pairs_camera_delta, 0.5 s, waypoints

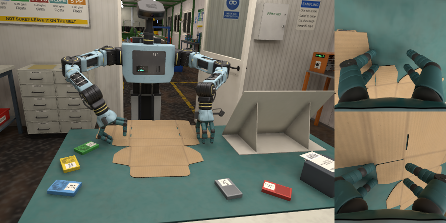R -218 115 1039, 42 84 35, 90 -43 -5, 58, tips 19 -37 119, 19 36 119, -19 36 119, -19 -37 119. L 171 122 1066, 0 99 14, 16 13 -98, 62, tips 19 42 130, 19 -36 130, -19 -35 130, -19 40 131. Base. Camera 1347, 4 -94 -34

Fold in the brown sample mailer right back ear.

R: position x=-8 y=-1 z=-13 rotation rx=+0.5 ry=-1.6 rz=-3.5 grip=+2 thumb thumb_x=+0 thumb_y=-2 thumb_z=+1 index index_x=+0 index_y=+0 index_z=+1 middle middle_x=+0 middle_y=+0 middle_z=+1 ring ring_x=+0 ring_y=-3 ring_z=+1 | L: position x=-20 y=-28 z=+15 rotation rx=+1.0 ry=+0.0 rz=+0.1 grip=+32 thumb thumb_x=+0 thumb_y=+13 thumb_z=+0 index index_x=+0 index_y=-22 index_z=-1 middle middle_x=+0 middle_y=-29 middle_z=-2 ring ring_x=+0 ring_y=+15 ring_z=+0 | base forward=+0 left=+0 turn_left=+0.0
